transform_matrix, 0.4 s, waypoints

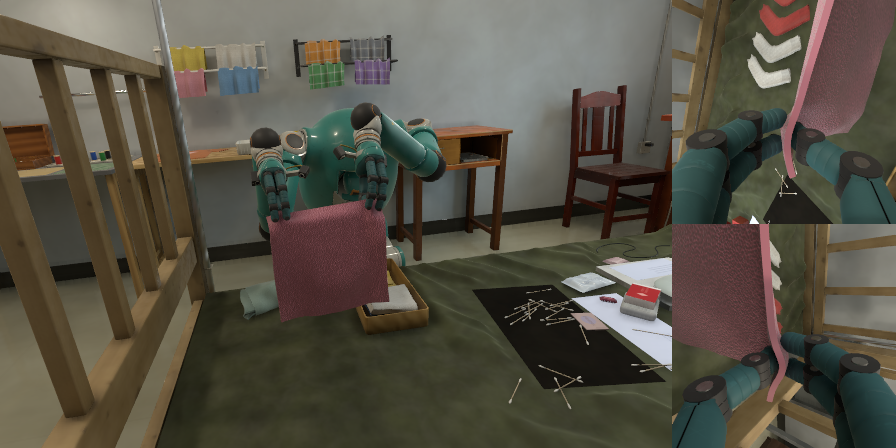R 719 -328 377, 85 2 -53, 53 0 85, 0, tips 0 -8 147, 12 5 147, -12 5 148. L 714 -134 375, 68 -18 -71, -73 -20 -65, 0, tips 0 7 147, 12 -6 147, -12 -7 147. Base. Camera 1448 -365 597, -93 19 -32, 22 97 -6
right matrix: -0.018 0.533 0.846 0.719 1.000 0.004 0.019 -0.328 0.006 0.846 -0.533 0.377; gripper: 0.000; thumb: 0.000 -0.008 0.147; index: 0.012 0.005 0.147; middle: -0.012 0.005 0.148
left matrix: 0.028 -0.731 0.682 0.714 -0.963 -0.202 -0.178 -0.134 0.268 -0.651 -0.710 0.375; gripper: 0.000; thumb: 0.000 0.007 0.147; index: 0.012 -0.006 0.147; middle: -0.012 -0.007 0.147
base: 0.000 0.000 0.000

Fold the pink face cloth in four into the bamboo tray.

right matrix: -0.132 0.678 0.723 0.709 0.989 0.043 0.141 -0.351 0.065 0.734 -0.677 0.326; thumb: 0.000 0.004 0.141; index: 0.012 -0.003 0.143; middle: -0.012 -0.004 0.144
left matrix: 0.124 -0.767 0.630 0.685 -0.911 -0.339 -0.233 -0.155 0.393 -0.545 -0.741 0.325; thumb: 0.000 -0.005 0.141; index: 0.012 0.003 0.143; middle: -0.012 0.002 0.143
